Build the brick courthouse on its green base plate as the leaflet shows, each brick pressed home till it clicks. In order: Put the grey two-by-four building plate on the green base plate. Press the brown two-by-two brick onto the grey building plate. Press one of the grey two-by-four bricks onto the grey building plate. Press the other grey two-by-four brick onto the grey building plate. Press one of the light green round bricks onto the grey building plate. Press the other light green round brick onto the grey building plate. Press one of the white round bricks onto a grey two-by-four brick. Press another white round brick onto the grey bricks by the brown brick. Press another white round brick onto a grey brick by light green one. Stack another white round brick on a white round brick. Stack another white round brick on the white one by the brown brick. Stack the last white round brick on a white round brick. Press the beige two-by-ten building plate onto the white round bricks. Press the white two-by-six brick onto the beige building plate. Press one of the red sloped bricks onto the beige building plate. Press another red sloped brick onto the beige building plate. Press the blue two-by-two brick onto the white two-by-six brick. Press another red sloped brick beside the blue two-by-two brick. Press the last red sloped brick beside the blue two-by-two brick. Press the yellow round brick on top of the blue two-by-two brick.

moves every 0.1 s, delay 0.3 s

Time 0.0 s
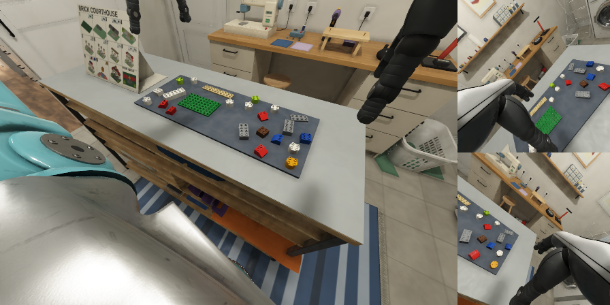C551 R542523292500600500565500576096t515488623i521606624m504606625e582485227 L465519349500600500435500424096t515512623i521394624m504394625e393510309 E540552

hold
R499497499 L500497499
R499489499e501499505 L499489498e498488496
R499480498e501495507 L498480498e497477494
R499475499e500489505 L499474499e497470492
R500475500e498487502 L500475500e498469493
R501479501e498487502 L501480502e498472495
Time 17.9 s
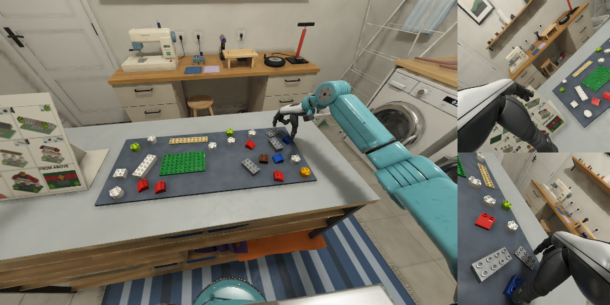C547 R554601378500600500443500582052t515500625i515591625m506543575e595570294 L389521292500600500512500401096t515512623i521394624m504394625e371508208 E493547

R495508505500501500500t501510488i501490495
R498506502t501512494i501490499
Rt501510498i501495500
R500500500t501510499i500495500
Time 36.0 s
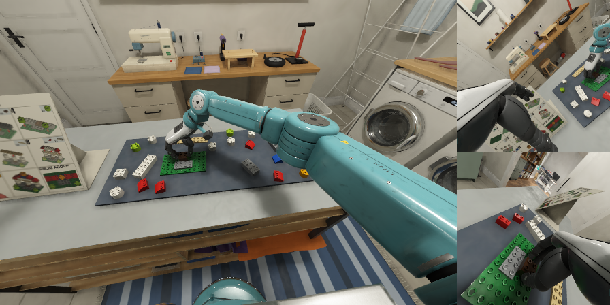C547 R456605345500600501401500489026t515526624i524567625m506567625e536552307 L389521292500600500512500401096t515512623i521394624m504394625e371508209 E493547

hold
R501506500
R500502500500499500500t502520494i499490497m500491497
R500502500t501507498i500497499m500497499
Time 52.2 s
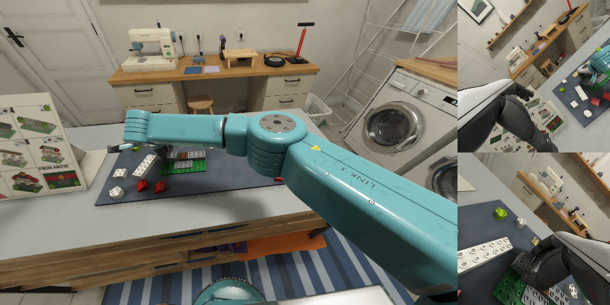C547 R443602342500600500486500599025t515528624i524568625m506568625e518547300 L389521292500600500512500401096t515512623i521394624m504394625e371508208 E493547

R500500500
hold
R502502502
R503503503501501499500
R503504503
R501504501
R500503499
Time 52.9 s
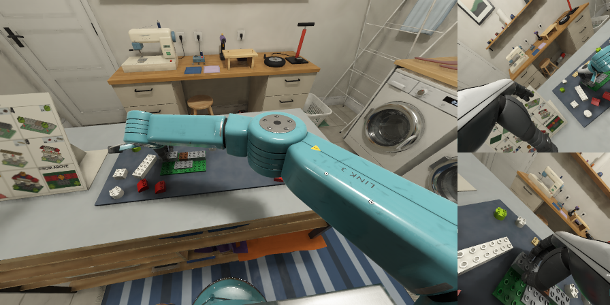C547 R444602343500600500487500599025t515528624i524568625m506568625e519548300 L389521292500600500512500401096t515512623i521394624m504394625e371508208 E493547

R500502498
R501502499
R502501501
R501501502
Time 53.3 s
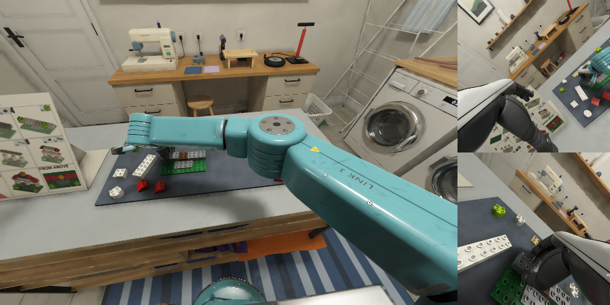C547 R444604343501600501487499599025t515528624i524568625m506568625e518548300 L389521292500600500512500401096t515512623i521394624m504394625e371508208 E493547

R500501502
R500502501
R500504500
R500507500
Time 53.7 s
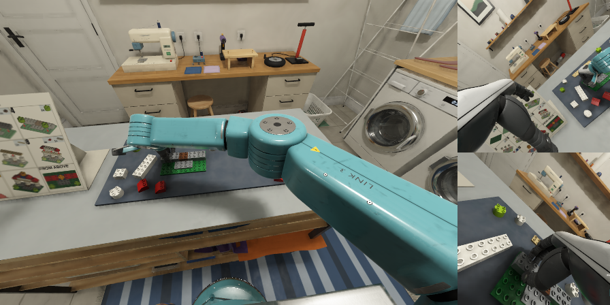C547 R445604343501600501487499599025t515528624i524568625m506568625e519549300 L389521292500600500512500401096t515512623i521394624m504394625e371508208 E493547

R500511499
R500515499
R501518499
R501516499
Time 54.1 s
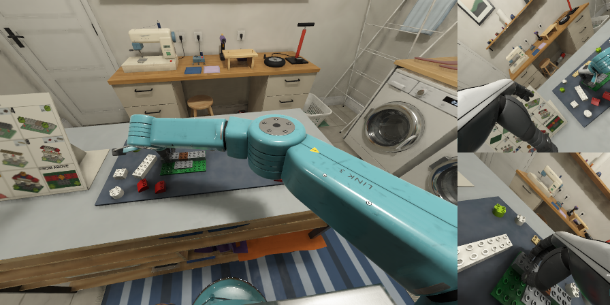C547 R444604343500600501487499599025t515528624i524568625m506568625e518549300 L389521292500600500512500401096t515512623i521394624m504394625e371508209 E493547

hold
hold
R500509500
R500503500500500500500t502524492i499487497m500488496
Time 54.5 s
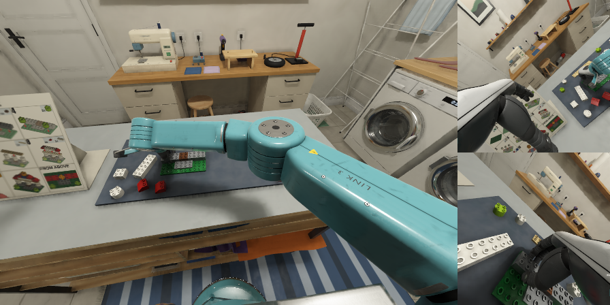C547 R444606344500600502487498599025t515528624i524568625m506568624e518550300 L389521292500600500512500401096t515512623i521394624m504394625e371508209 E493547

R500502500t501509498i500496499m500496499
R500502500t500499500i500501500m500501500
R500501500t500499500
R500499500t500499500i500502500m500502500
R502491501500499500500t500499500i500502500m500502500
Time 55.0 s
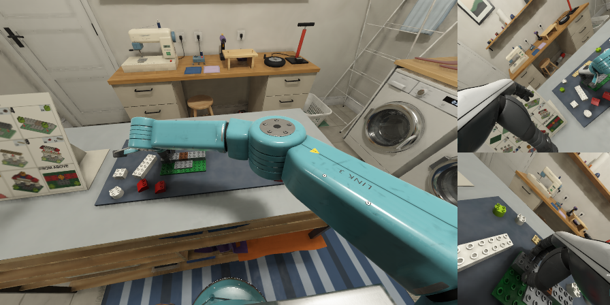C547 R444605343500600502487498599026t515527624i524568625m507568625e519550300 L389521292500600500512500401096t515512623i521394624m504394625e371508208 E493547

R505483504500498500500t500498500i500503500m500503500
R516479512500495500500t500491500i500507500m500508500
R528482520500491500500i500506500m500506500
R539487528499488500500t500494500
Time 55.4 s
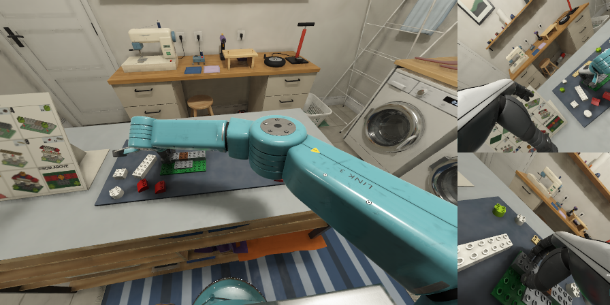C547 R445605343500600502487498599030t515525624i524570626m506570625e520549300 L389521292500600500512500401096t515512623i521394624m504394625e371508208 E493547

R545493531499486500500
R547497533499485500500
R547499533499485500500
R547501533499485499500
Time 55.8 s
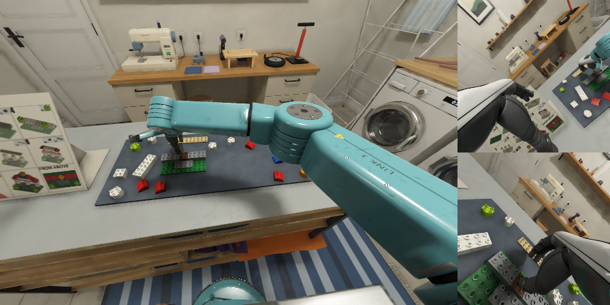C547 R455596351500600502476498597045t515517624i524577626m506577625e533546307 L389521292500600500512500401096t515512623i521394624m504394625e371508208 E493547

R547502533500485500500e537500503
R546503533500486500500
R545504532500487500500
R538505527499488500500
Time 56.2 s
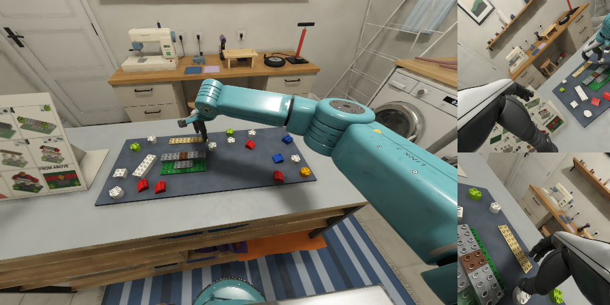C547 R473595363500600501458499591046t515516624i524577626m506577625e552547311 L389521292500600500512500401096t515512623i521394624m504394625e371508208 E493547

R530506522500490499500
R520507515500493499500
R512507509500496500500
R506504504500498500500
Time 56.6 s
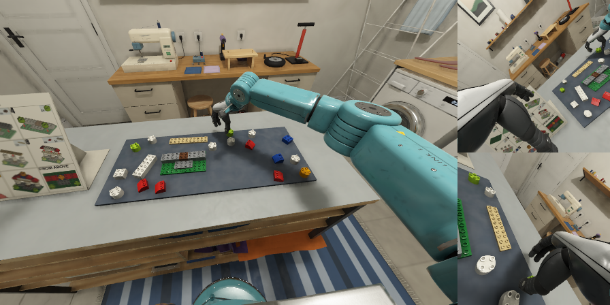C547 R493597377500600500439500579046t515516624i524577626m506577625e563548311 L389521292500600500512500401096t515512623i521394624m504394625e371508208 E493547

hold
hold
R500501500
hold
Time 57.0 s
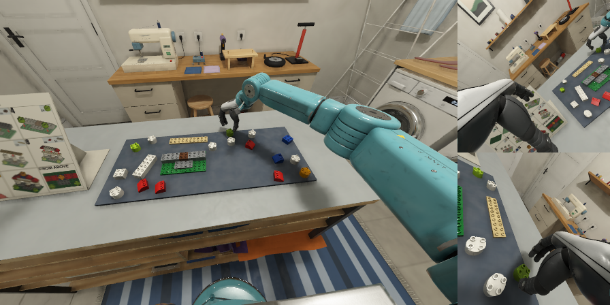C547 R499600382500600500433500574046t515516624i524577626m506577625e564550311 L389521292500600500512500401096t515512623i521394624m504394625e371508208 E493547

R500504500500502500500
R500509500500506500500
R500514500500507500500t500505500i500495500m500496500
R500516501
R500513500t500505500i500494500m500496500
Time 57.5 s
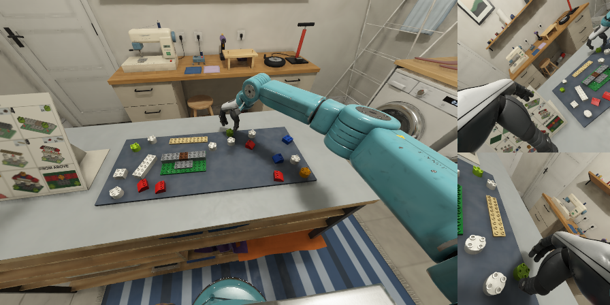C547 R499600382500600500434500575046t515516624i524577626m506577625e564550311 L389521292500600500512500401096t515512623i521394624m504394625e371508208 E493547

R500507500t500504500i500494500m500496500
R500503500t500504500i500494500m500496500
Ri500494500m500496500
Rt500504500i500494500m500496500
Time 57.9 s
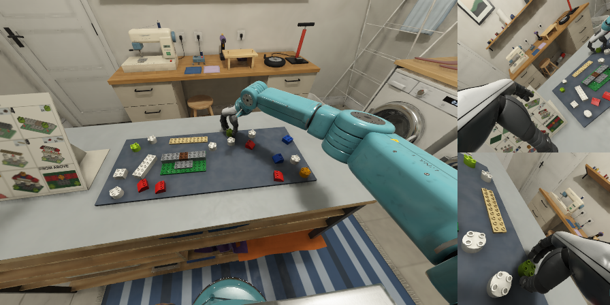C547 R500605382500600500439500579038t515520624i524573626m506574625e563553310 L389521292500600500512500401096t515512623i521394624m504394625e371508208 E493547

Rt500504500i500499500m500496500
Rt500499500m500496500
R500498500m500496500
R499491499t501510498i499492498m500497499
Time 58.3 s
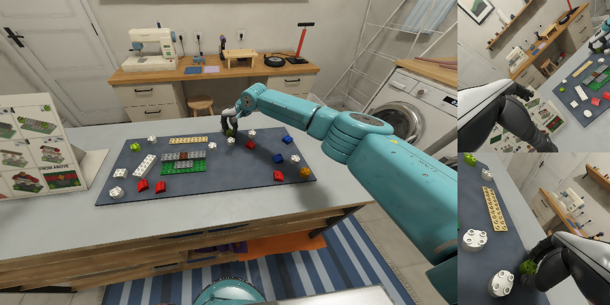C547 R500607382500600500439500579028t515524624i524566626m506569625e563553310 L389521292500600500512500401096t515512623i521394624m504394625e371508208 E493547

R496483496500498500500t501520495i498489497m500495497
R486479488500493500500t501515497i499493498m500497498e501488502
R476481479500488500500t501515496i499492498m500495498
R468484472500484500500t502517496i499490498m499494498
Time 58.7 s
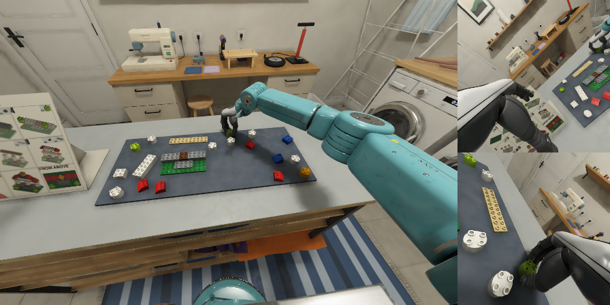C547 R499605382500600500439500579027t515523624i524565625m506566625e563553310 L389521292500600500512500401096t515512623i521394624m504394625e371508208 E493547

R464488468499482500500t502519495i498490497m499493498
R462491467499481500500i498489497m499492498
R463494467500481500500t503519494i498488496m500492497
R462496467500481500500t503520494m500492497
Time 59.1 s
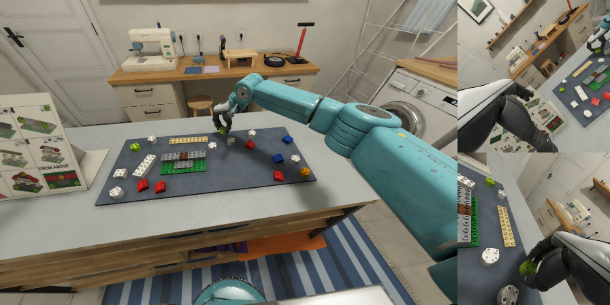C547 R491597374500600500427500569024t515526624i524565626m506566625e563549311 L389521292500600500512500401096t515512623i521394624m504394625e371508208 E493547

R462496467500481500500e479498500
R462498467499482500500t503521494i498488496m500491497e476498499
R463499467499482500500
R463500466500481500500t503522493i498487496
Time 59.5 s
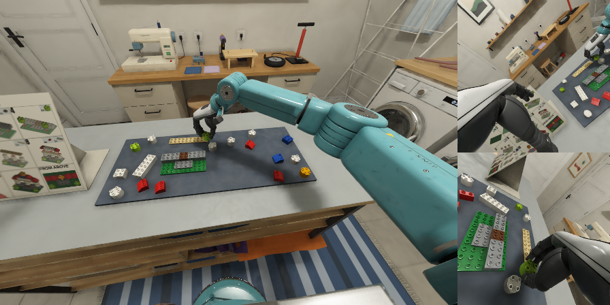C547 R475594360500600500411500546024t515526624i524564626m506566625e556549311 L389521292500600500512500401096t515512623i521394624m504394625e371508208 E493547

R463501467500481500500
R462504467499481500500e468494492
R464508469499482500500e468489491
R471511475500486501500t503523493m500490496
